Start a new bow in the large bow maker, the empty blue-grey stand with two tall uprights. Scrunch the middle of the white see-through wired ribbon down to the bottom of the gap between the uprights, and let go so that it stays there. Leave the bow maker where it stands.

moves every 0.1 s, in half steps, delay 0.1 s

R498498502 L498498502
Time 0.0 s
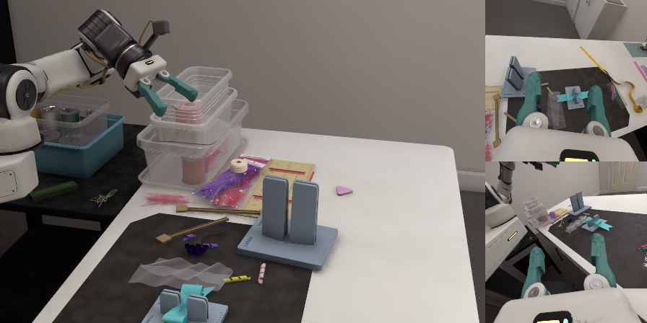C526 R384634438573510567567506426072e315567442 L473601514572550452444500417072e414610606

L513522494502498502500e518522491
L538562482503494507500e536540480
L556594471505492509500e545542471
L562606468507492509500
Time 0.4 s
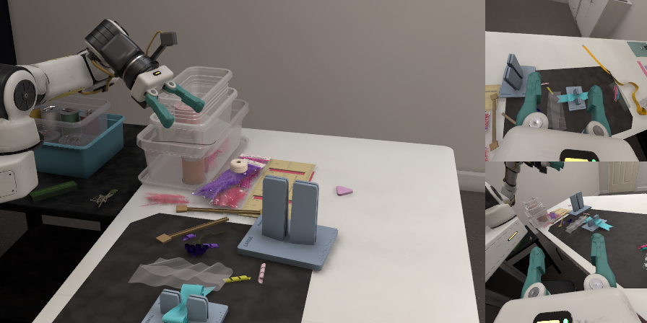C526 R384633438573511567567506426072e315567442 L479611511571553454447499415072e419615603

L553604472507492509500
L540602476505492509500
L523602486505490509500
L505604493505490509500
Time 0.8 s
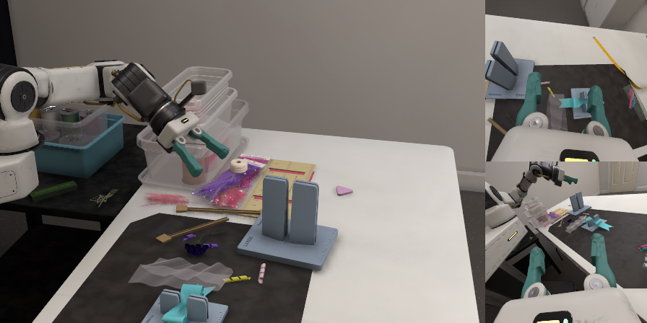C526 R384633438573511567567506426072e315567442 L488631506570559460451499413072e425620598

L494604499506492511500e501520492
L486602500506492511500
L484600501507492509500
L481602503505492509500
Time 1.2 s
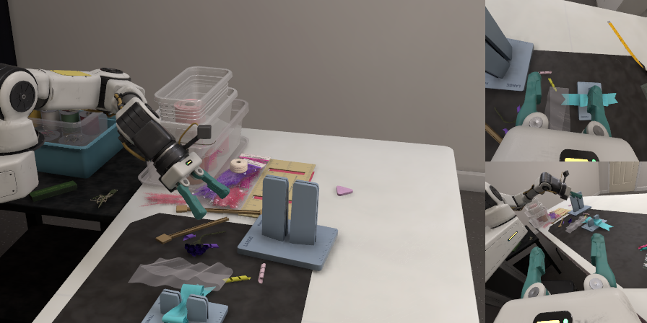C526 R384633438573511567567506426072e315567442 L487652506568565467456500410072e424625597

L481602503504492511500
L481600503506492511500
L484576501505494509500e496532487
L490540500
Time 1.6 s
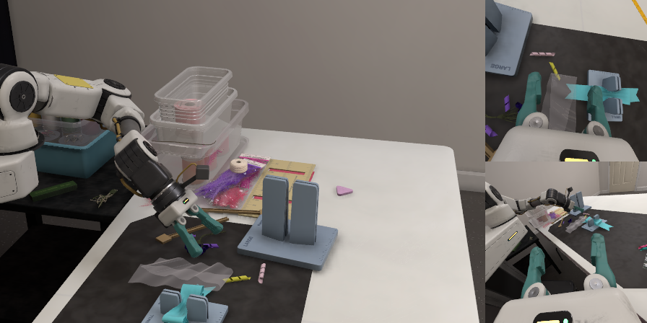C526 R384633438573511567567506426072e315567442 L484671506565570472461500408072e423631595

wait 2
L498496502
hold
L500502500
L507518497
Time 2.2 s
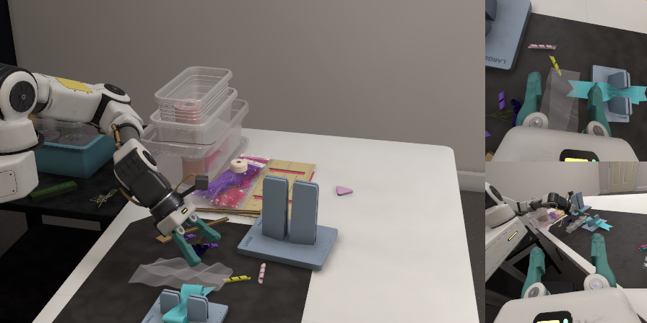C526 R384633438573510567567506426072e315567442 L483672506565571472461500408072e423632595

L511534496500498498500
L513542494
L509538495
L504534499
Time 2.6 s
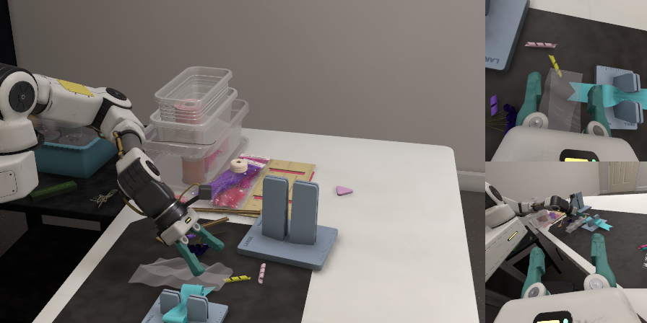C526 R384634438573511567567506426072e315567442 L486678505566571473462500408072e424635593

L502528500
L500516500
hold
hold
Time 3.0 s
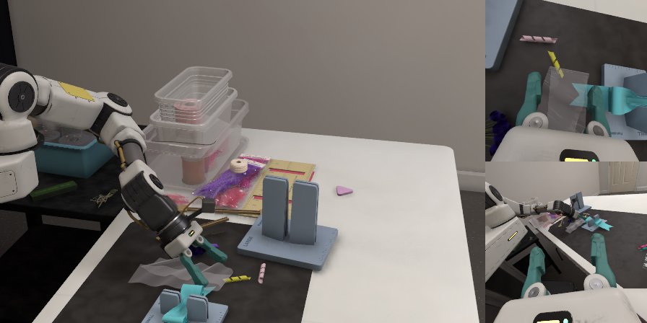C526 R384633438573511567567506426072e315567442 L487684505566570473462500408072e424637591

L498496502500500500460
L498498502500500500460
L498498502500500500460
hold
L498498500500500500460
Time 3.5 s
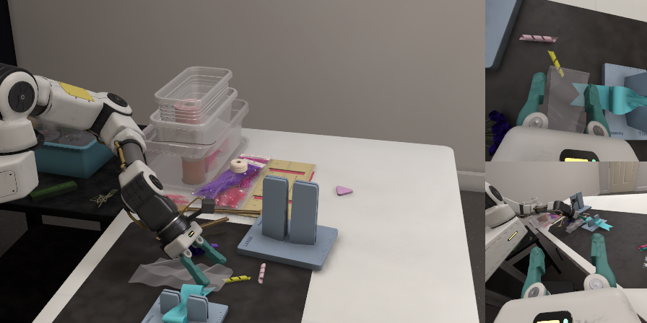C526 R384633438573510567567506426072e315567442 L486684505566571473462500408048e424637592

L500498500500500500490
L500498500500500500490
L498496502500500500490
L498496502500500500490
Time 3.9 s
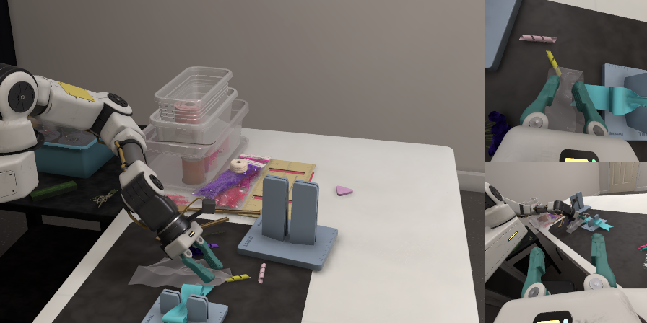C526 R384633438573510567567506426072e315567442 L487684505565571473462500408021e424637591

L498498502500500500490
L498498500500500500490
L498498500500500500495
L498498500500500500495
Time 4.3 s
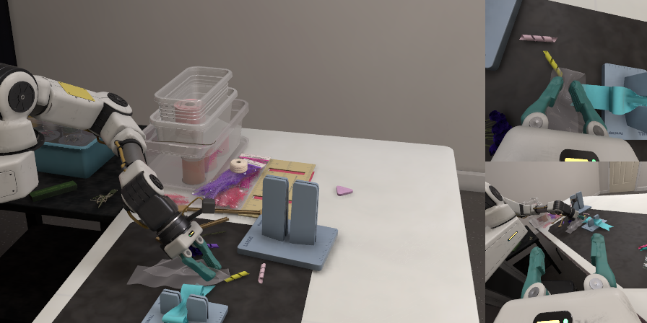C526 R384633438573510567567506426072e315567442 L486683505565571473462500408010e424637591

L500498502500500500493
hold
hold
hold
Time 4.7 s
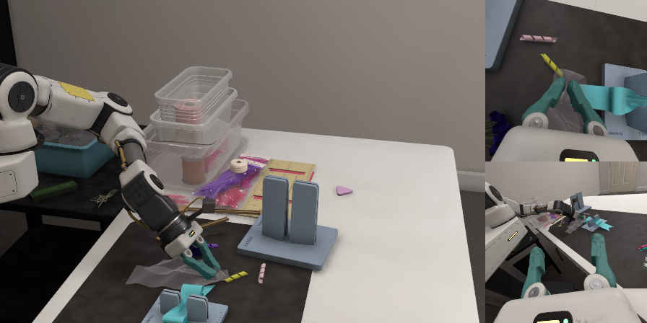C526 R384633438573510567567506426072e315567442 L487683505565571473462500408002e424636591

hold
hold
L498498500500500500495
hold
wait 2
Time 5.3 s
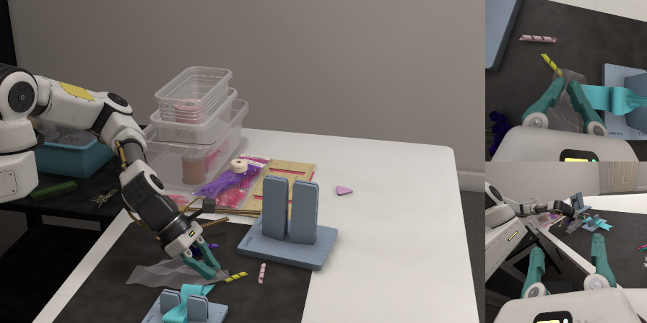C526 R384633438573510567567506426072e315567442 L487683505565571473462500408004e424636591

L498498502
hold
hold
hold
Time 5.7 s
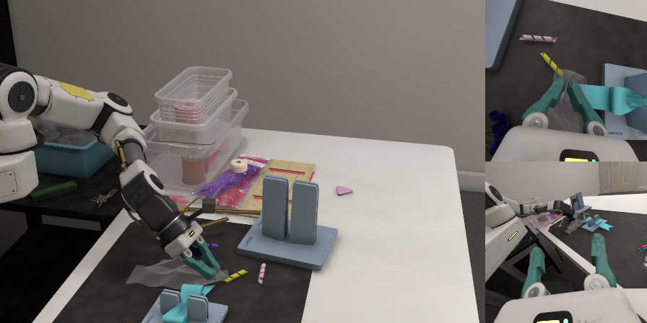C526 R384633438573510567567506426072e315567442 L487683505565571473462500408002e424636591

hold
hold
hold
L498496502
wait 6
L498470500
L498444500
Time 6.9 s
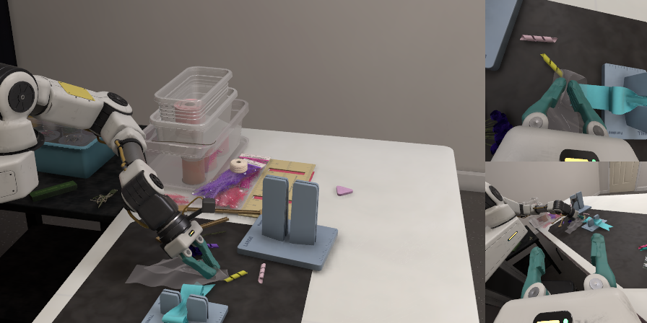C526 R384634438573510567567506426072e315567442 L486682505565571473462500408002e424636592

L498426500500502498500e507476509
L500424498501506496500
L505420497503508494500
L507416497503512492500
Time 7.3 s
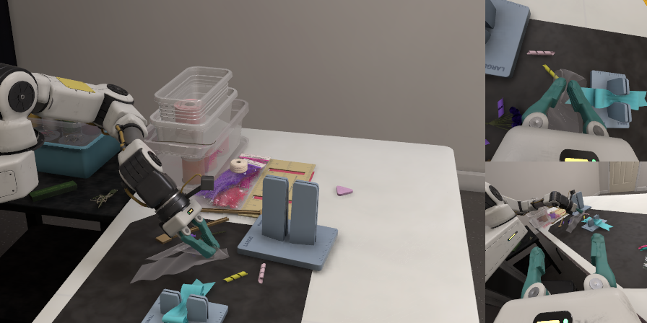C526 R384633438573510567567506426072e315567442 L487668505566570472459502409002e426630593

L509412495506516491500
L511412496508520489500
L507440497506514491500
Le502490500
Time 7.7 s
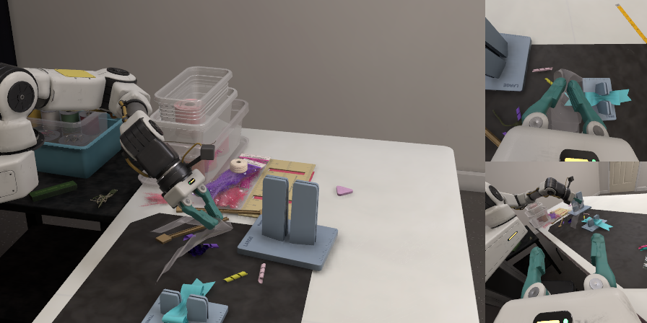C526 R384633438573510567567506426072e315567442 L489652504566567468450508414002e428621595

hold
L498498500
hold
hold
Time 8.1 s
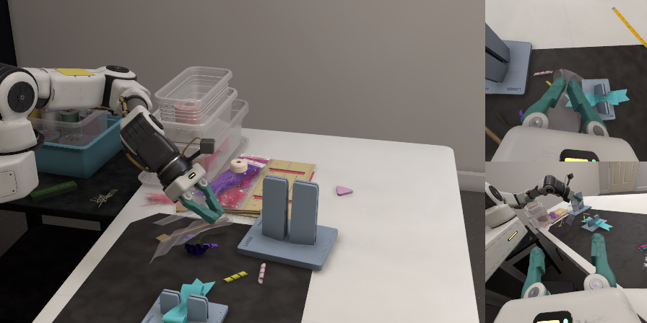C526 R384633438573511567567506426072e315567442 L489652504567567467450508414002e428621595

hold
hold
hold
hold
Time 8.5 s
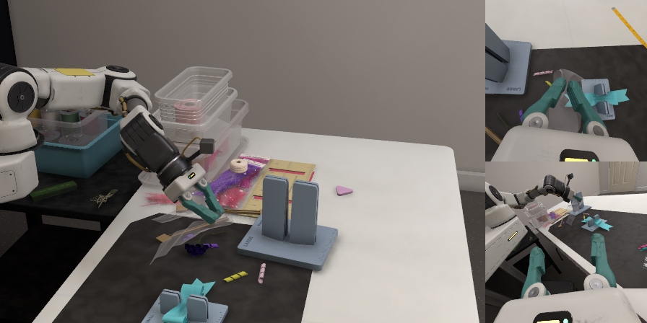C526 R384633438573510567567506426072e315567442 L489652504567567467450508414002e428621595

hold
hold
hold
hold
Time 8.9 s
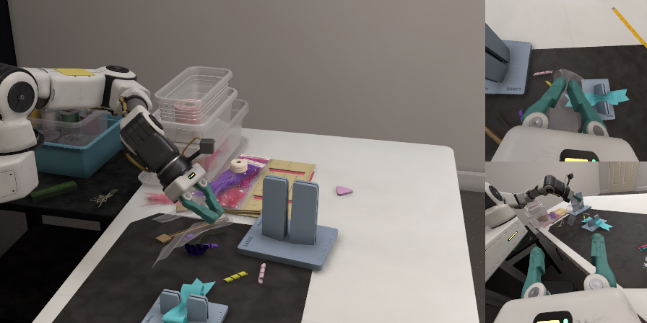C526 R384633438573510567567506426072e315567442 L489652504567567467450508414002e428621595

hold
hold
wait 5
L510494502506514491500
L520488499511526484500
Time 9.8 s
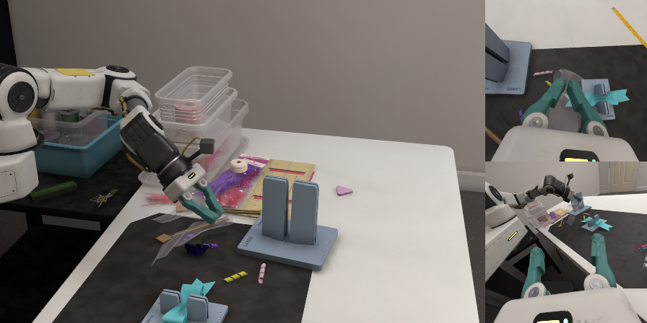C526 R384633438573510567567506426072e315567442 L489652504567567467449509414002e428621595

L526486500514534478500
L524484500514536478500
L524486500514536476500
L525484498514536476500e494478509
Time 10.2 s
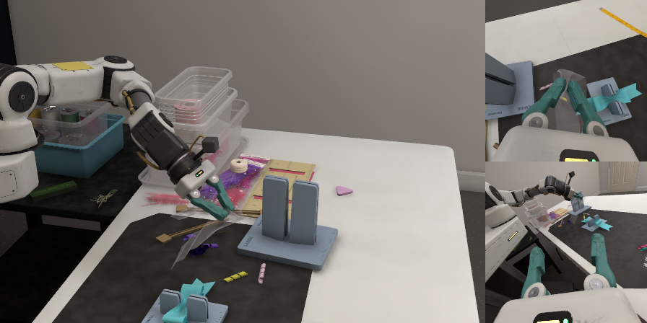C526 R384633438573510567567506426072e315567442 L495649503567560457433526431002e427615597

L525486498512536476500e497472506
L524484500512534478500e499464504
L524486500514534478500e501454504
L522484500514536476500
